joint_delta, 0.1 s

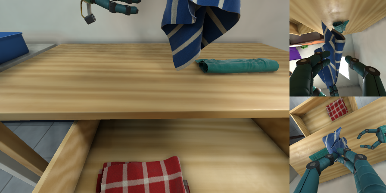R joints 158 47 -120 73 -38 89 155, 513 -96 1163, -1 0 -100, 37 93 -1, 0, tips 0 -7 145, 12 4 146, -12 4 146. L joints 72 48 -39 78 -47 59 6, 578 29 981, 0 -97 -24, 97 -6 22, 37, tips 0 27 146, 12 -27 146, -12 -26 147. Torso joints 426. Base. Head 0 38. Camera 188 0 972, 79 0 -61, 0 -100 0

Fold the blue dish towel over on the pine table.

R500500500500500500500500t500518490i500485493m500488494 L570413491328509619391499t500500500i500500501m500500500 B500500500
